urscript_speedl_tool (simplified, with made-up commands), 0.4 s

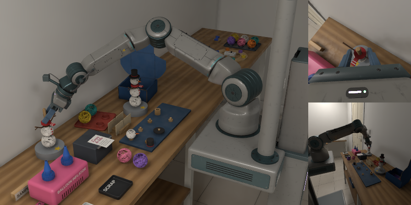R -433 786 1386, -61 79 -10, -15 0 99, 44. Base. Camera 952, 0 46 89, 100 1 0

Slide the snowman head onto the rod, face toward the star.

speedl(in_tool([-0.160, 0.016, -0.115, -0.04, -0.02, 0.03]), a=5)
rq_move(126)
set_base([0.000, 0.000, 0.000])
